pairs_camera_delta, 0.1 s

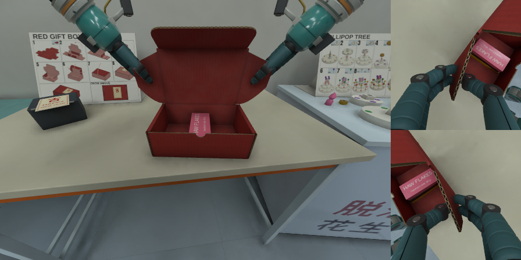R 160 -134 336, -47 48 74, 57 -48 67, 0, tips 0 -10 145, 12 4 145, -12 10 147. L -127 -136 339, 48 49 72, 55 48 -69, 0, tips 0 7 145, 12 -5 145, -12 -11 148. Base. Head 0 35. Camera 243, 0 -82 -57

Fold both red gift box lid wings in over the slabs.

R: position x=-7 y=+6 z=-5 rotation rx=-6.5 ry=+8.8 rz=+9.2 thumb thumb_x=+0 thumb_y=+18 thumb_z=-9 index index_x=+0 index_y=-10 index_z=-5 middle middle_x=+0 middle_y=-20 middle_z=-9 | L: position x=+7 y=+6 z=-5 rotation rx=-6.5 ry=-8.8 rz=-9.2 thumb thumb_x=+0 thumb_y=-18 thumb_z=-10 index index_x=+0 index_y=+10 index_z=-5 middle middle_x=+0 middle_y=+20 middle_z=-10 | base forward=+0 left=+0 turn_left=+0.0
